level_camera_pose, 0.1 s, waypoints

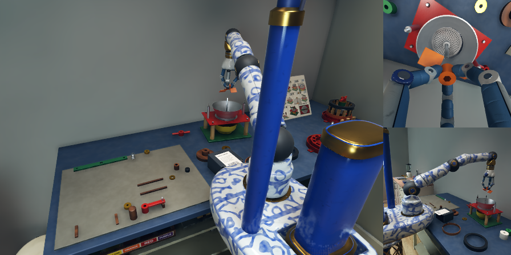R 200 391 1228, -1 100 0, -97 -1 -23, 16, tips 0 -16 145, 14 8 145, -14 9 146. Base. Camera 686, 0 47 88, 100 0 0
R550598557499600500403499477016t500500500i500500500m500500500 B500500500

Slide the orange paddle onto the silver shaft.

R550608557499600500402499478027t500530480i464479467m536479467 B500501500
